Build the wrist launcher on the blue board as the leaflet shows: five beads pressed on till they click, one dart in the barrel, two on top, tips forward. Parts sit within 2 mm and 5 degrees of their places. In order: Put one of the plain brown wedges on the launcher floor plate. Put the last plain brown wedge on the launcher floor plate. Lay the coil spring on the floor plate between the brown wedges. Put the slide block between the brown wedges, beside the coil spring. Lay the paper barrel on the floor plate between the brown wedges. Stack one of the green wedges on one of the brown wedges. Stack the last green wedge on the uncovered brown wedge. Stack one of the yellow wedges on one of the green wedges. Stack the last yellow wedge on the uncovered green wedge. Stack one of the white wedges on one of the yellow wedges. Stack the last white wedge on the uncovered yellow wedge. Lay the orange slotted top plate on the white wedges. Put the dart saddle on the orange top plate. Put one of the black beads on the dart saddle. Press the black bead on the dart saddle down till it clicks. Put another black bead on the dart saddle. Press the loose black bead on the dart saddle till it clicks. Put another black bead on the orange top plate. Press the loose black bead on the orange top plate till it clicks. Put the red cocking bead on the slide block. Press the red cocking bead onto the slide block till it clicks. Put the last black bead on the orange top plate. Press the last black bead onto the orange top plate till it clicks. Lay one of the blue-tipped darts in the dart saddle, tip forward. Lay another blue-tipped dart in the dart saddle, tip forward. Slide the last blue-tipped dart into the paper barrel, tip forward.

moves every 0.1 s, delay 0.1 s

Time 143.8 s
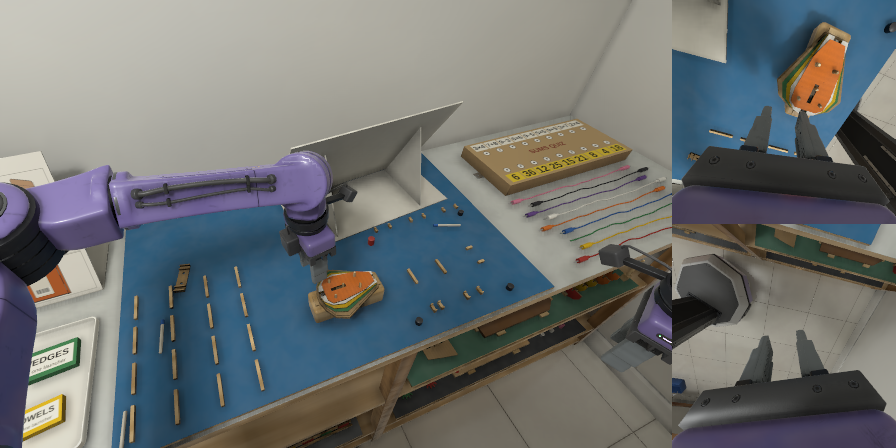C546 R604623302500600500570500571035e633588226 L482629343502600501559499419035e406563302

L431501509499467501500e457501474
L431501510499466501500
L431501510499465501500
L432501509499466501500
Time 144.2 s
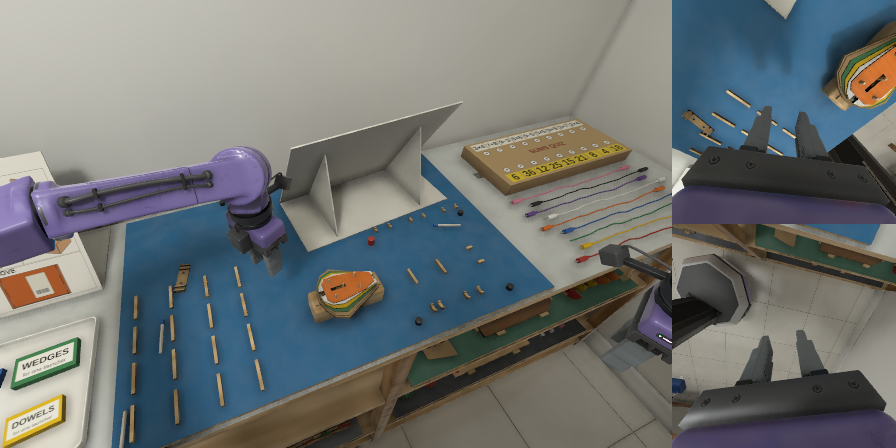C546 R604623302500600500570500571035e633588226 L457630347502600501587499450035e392564293

L432501509499467501500
L432502509499468501500e473505473
L432504509500469502500e477508476
L434511509500472502500
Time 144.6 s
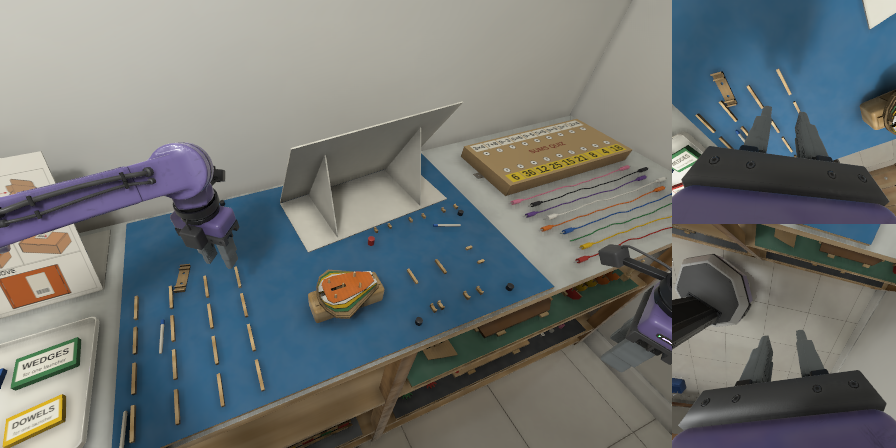C546 R603623302500600500570500571035e633588226 L437630349501600500598499482035e383565283

L439520509500475501500
L450531507500481501500
L464537505500486501500
L479529502
